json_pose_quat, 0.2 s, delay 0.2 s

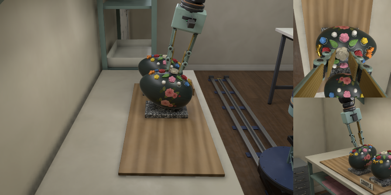R 882 347 1094, 21 -10 -97, 97 -11 22, 39. Base. Camera 966 1412 1446, 3 -90 -43, -100 -3 -1
{"arm": {"position": [0.882, 0.347, 1.094], "rotation": [0.106, 0.744, 0.658, 0.047], "gripper": 0.039}, "base": [0.000, 0.000, 0.000]}

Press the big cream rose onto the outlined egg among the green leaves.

{"arm": {"position": [0.884, 0.346, 1.086], "rotation": [0.107, 0.744, 0.658, 0.048], "gripper": 0.033}}
